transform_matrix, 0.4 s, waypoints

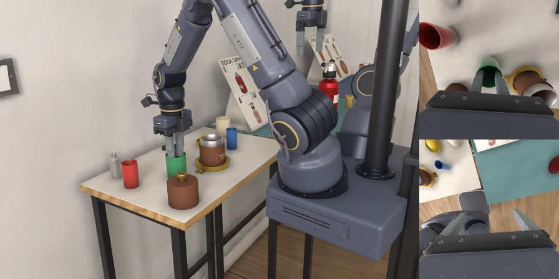R 298 -249 1135, 0 0 -100, 0 -100 0, 110. L 433 238 890, 0 0 -100, 14 -99 0, 27. Base. Camera -310 866 1277, 65 -68 -34, -73 -68 -4
right matrix: 1.000 -0.001 -0.002 0.298 -0.001 -1.000 0.000 -0.249 -0.002 0.000 -1.000 1.135; gripper: 0.110
left matrix: 0.990 0.138 -0.003 0.433 0.138 -0.990 0.000 0.238 -0.003 0.000 -1.000 0.890; gripper: 0.027
base: 0.000 0.000 0.000

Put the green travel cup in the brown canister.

right matrix: 1.000 -0.001 -0.001 0.298 -0.001 -1.000 0.001 -0.249 -0.001 -0.001 -1.000 1.134
left matrix: 0.990 0.138 -0.002 0.433 0.138 -0.990 0.000 0.237 -0.002 0.000 -1.000 0.902; gripper: 0.034
